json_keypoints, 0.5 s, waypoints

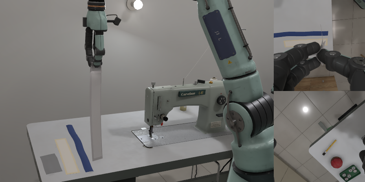R 592 60 1028, 0 0 -100, 0 100 0, 152, tips 0 -92 177, 15 90 178, -15 90 178. L 108 758 1165, 0 0 -100, -72 -69 0, 0, tips 0 7 174, 15 -8 177, -15 -8 177. Camera -908 212 1427, 89 34 -30, 37 -93 4
{"right": {"points": [591.9, 59.8, 1148.3, 592.0, -26.3, 1028.2, 592.0, 146.0, 1028.3], "thumb": [0.0, -91.7, 176.7], "index": [15.2, 90.1, 178.2], "middle": [-15.2, 90.1, 178.2]}, "left": {"points": [108.1, 758.1, 1284.9, 100.7, 751.3, 1164.9, 115.1, 765.2, 1164.9], "thumb": [0.0, 7.5, 174.4], "index": [15.2, -7.8, 176.8], "middle": [-15.2, -8.3, 176.9]}}

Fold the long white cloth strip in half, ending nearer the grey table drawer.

{"right": {"points": [591.9, 59.5, 1148.4, 592.0, -26.6, 1028.4, 592.0, 145.7, 1028.4]}, "left": {"points": [105.5, 762.1, 1288.8, 97.6, 755.6, 1168.9, 112.0, 769.5, 1168.8], "thumb": [0.0, 0.5, 171.4], "index": [15.2, -0.9, 173.8], "middle": [-15.2, -1.3, 173.8]}}
